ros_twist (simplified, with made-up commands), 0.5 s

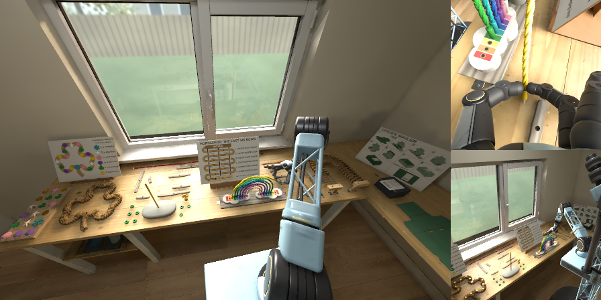R 638 -305 31, -11 64 -76, 98 21 4, 4, tips 0 -17 159, 30 122 159, 0 11 161, -30 125 157. Base. Camera 24 187 905, 75 -14 -65, -19 -98 0

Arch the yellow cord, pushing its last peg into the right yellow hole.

twist: {linear: {x: -0.002, y: 0.008, z: 0.027}, angular: {x: 0.04, y: 0.01, z: 0.00}}
gripper: {position: 0.000}
thumb: {thumb_x: 0.000, thumb_y: 0.029, thumb_z: -0.021}
index: {index_x: 0.000, index_y: -0.021, index_z: 0.017}
middle: {middle_x: 0.000, middle_y: -0.047, middle_z: -0.038}
ring: {ring_x: 0.000, ring_y: -0.017, ring_z: 0.016}
cmd_vel: {linear: {x: 0.000, y: 0.000}, angular: {z: 0.000}}
